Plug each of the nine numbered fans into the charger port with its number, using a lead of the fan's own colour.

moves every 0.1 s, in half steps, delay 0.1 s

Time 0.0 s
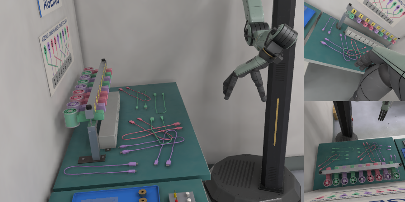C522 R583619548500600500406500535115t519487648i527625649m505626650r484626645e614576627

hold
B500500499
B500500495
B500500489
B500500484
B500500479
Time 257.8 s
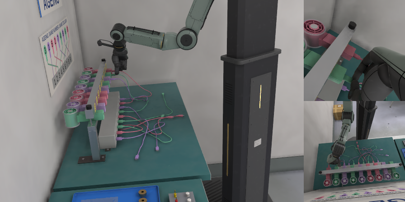C522 R442631682490597478500522598000t522547629i525565632m509554576r487551568e536580650

R501498502496500500500
hold
Rt501505497i501493496m500500499
R500500500t501504498i501494497m499500500
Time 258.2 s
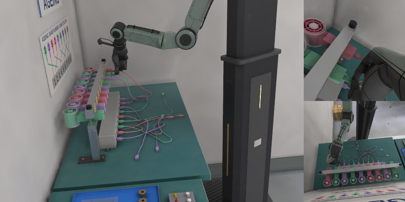C522 R442631682490596474500526597000t522547629i525565632m509554576r487551568e536580651

Ri501495497m500500501
Rt501501499i501499498m500499505r500499504
Rt501496499i500505498m500499509r500499506
Rt500494500i499508499m500499510r500497511
Rt500493501i499508500m500500507
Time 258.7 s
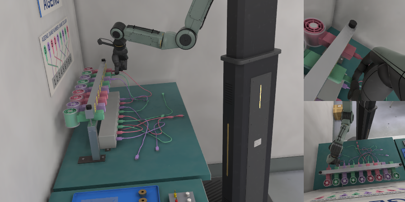C522 R442631682491596474500526597000t522546628i525566631m508553580r487550571e536580651

Rt500494501m500500503
Rt500497500i500501500m500500503r500500502
Rt500499500
R502498499t500501500
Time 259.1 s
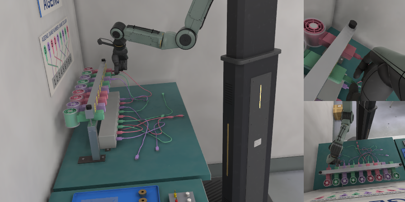C522 R442631682490596474500526597005t522539629i524573631m508552588r487548579e536580651

R504490500
R511480500
R520472496
R529474481500496500500
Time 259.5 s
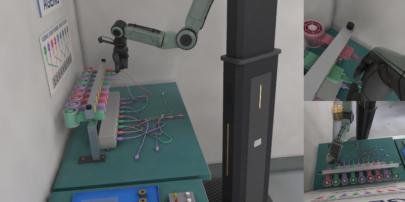C522 R444628682490596474500526597004t522540629i524573631m508552589r487548580e537580651

R532486452501488502500
R529500425503478503500
R526514407506470504500
R522522397504468505500
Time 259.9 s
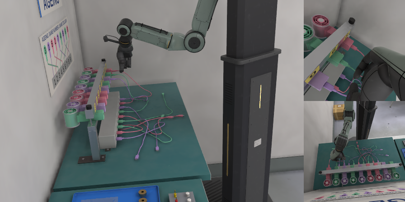C522 R451626670492597475488524596004t522540629i524573631m508552589r487548580e545583647

R520526394504468505500
R519528396504468505500
R519530396502466506500
R517528397500466506500
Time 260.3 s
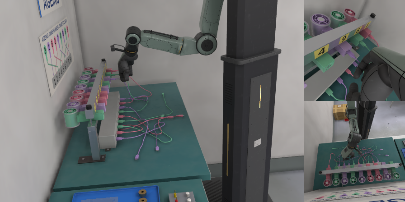C522 R455632647494597478464518591004t522540629i524573631m508552589r487548580e557586642

R519528396500468506500
R519528396500468506500
R517530395500468506500
R517530395500468506500
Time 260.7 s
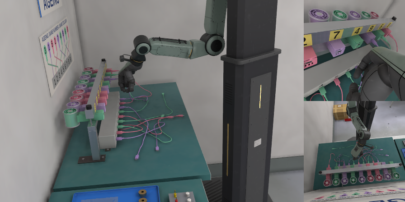C522 R460638624495598479442514580004t522540629i524573631m508552589r487548580e565587641

R517530395499468507500
R517530395499468507500
R515530396499468507500
R515530396499468507500
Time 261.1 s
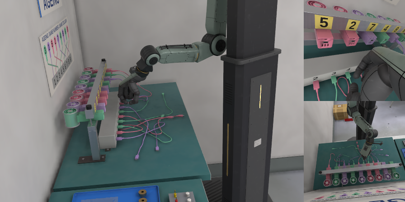C522 R464645601495598479424510564004t522540629i524573631m508552589r487548580e567587640

R517530395496470506500
R517530395496470506500
R516530398497468508500
R516530398497468508500
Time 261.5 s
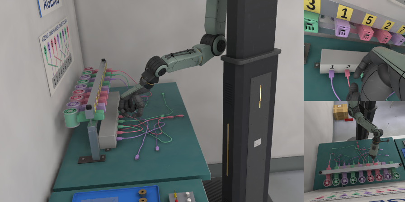C522 R468651578495597478411506544004t522540629i524573631m508552589r487548580e566587637

R515530396496470506500
R516532398496472506500
R514532405495474504500
R513532417497478503500
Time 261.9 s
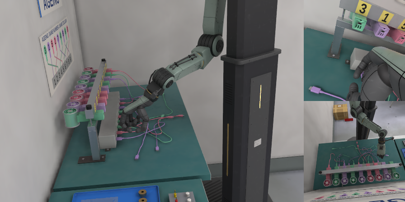C522 R472658556496597476403501523004t522540629i524573631m508552589r487548580e562586631

R510532431497484503500
R507532449496490502500
R504532472
R502530488
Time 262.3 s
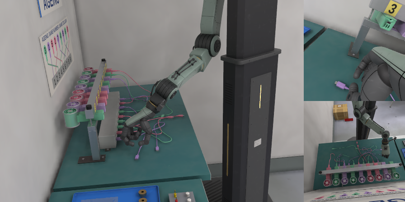C522 R474666543497597474401500513004t522540629i524573631m508552589r487548580e557584623

hold
R500504500
hold
hold
R500514500
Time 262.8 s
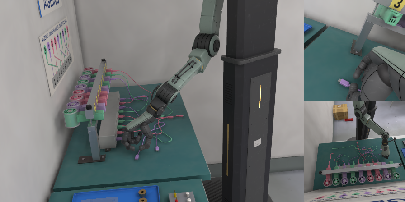C522 R474669542497596474401500513004t522540629i524573631m508552589r487548580e556583621

R500528500
R499528498
R500520500
R501514502
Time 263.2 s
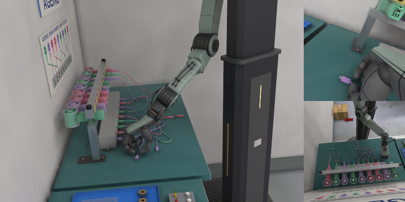C522 R474673542497596474401500513004t522540629i524573631m508552589r487548580e555583619

R501510502
hold
R500504500
hold
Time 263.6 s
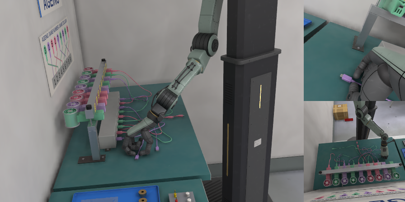C522 R474675542497596473401500513003t522540628i524573630m508552589r487548580e554582618

hold
Rt500502500i500497500
Rt500503500i500495500
hold
Rt500503501i501495501
Rt500503501i501495501
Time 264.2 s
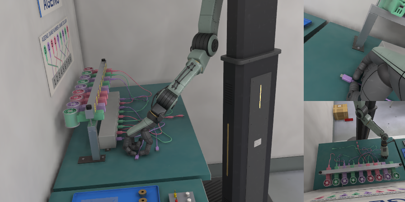C522 R474675542497596473401500513000t523543628i524569630m508552589r487548580e554582618

hold
Rt499503500i500496499
Rt499500500i500499499
Rt500501499i500497498m500500499r500500499
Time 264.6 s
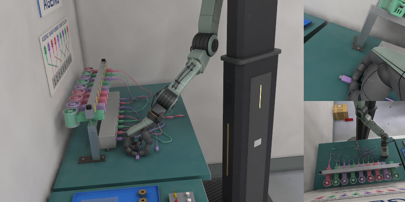C522 R474675542496596473401500513000t523545628i525564631m508552589r487548580e554582618

Rt500502499i501496498m500500497r500500497
R501500502m500500496r500500496
R501494502t500503499i501496498m500500496
R500486500t500504499i500496498m500500496r500500497
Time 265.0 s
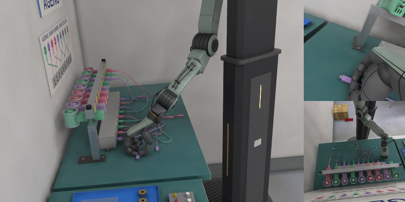C522 R474675542497596474401500513000t523545628i525563630m508553586r487548577e554582618

R500482500m500500496r500500497
R500480500t500503499m500500496r500500497
R500480500m500500496r500501497
R500484500r500501497
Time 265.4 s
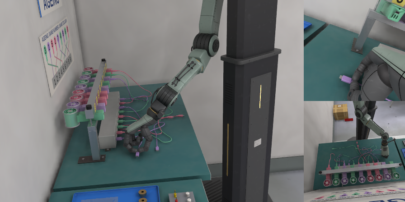C522 R474671542497596473401500513000t522545628i525563630m508553581r487548573e555583619

Rm500501498
Rr500501498
hold
hold
R500478504
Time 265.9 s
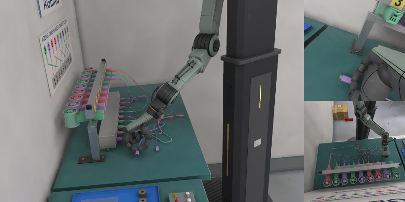C522 R474670542497596474401500513000t522545628i525563630m508554579r487550570e556583620

R498460512500502500500
R497456534497514499500
R494460557496526500500t501504498i501495498m500500499r500501499
R492464575491538499500t501505498m500500498
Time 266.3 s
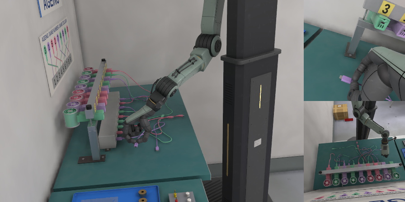C522 R474662547495596472402501520000t522545628i525563630m508554578r487550570e558585624

R492466588489546500500t501506497i501494497r500501498
R489466598491550499500t501507497i502493496
R490466600492550501500t501508496m500500499
R488468601490552502500i502492495
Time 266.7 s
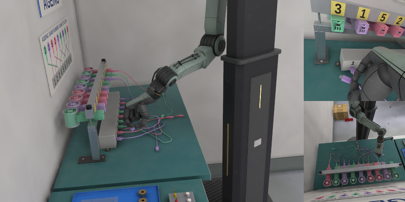C522 R471654566485594468414504552000t523545629i526563631m508554577r487551568e565587634

R489470602491552504500i500492495
R489470602493552503500t501508496
R489468602493552505500
R488470601492552508500
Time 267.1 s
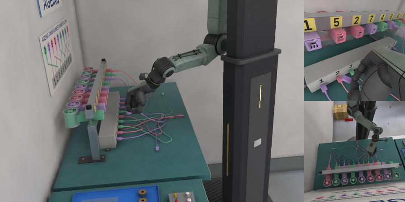C522 R468647588471591470440508580000t522545628i525563631m509554576r487551568e570587640

R486470601492552508500t501507497i501493496
R485470599494550507500
R482470597496548506500t501508496i502492495
R479472589497544508500
